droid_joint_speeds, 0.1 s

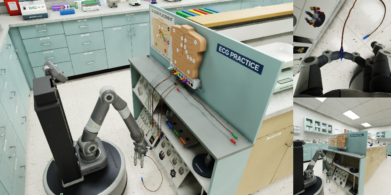R joints -13 25 -22 138 55 18 75, 466 -32 179, 20 5 -98, -78 -60 -19, 4, tips 0 -16 158, 30 94 176, 0 11 160, -30 95 176. Torso joints 83. Base. Camera 4 -1159 1580, 33 76 -56, 91 -42 -2

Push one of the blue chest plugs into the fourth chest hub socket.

[-0.20, -0.58, -0.23, 0.24, -0.58, 0.15, -0.04, 1.00, 0.000, 0.000, 0.000, 0.000, 0.000, 0.000, 0.000, 0.000, 0.000, 0.000, 0.000, 0.000, 0.000, 0.000, 0.000, 0.00]
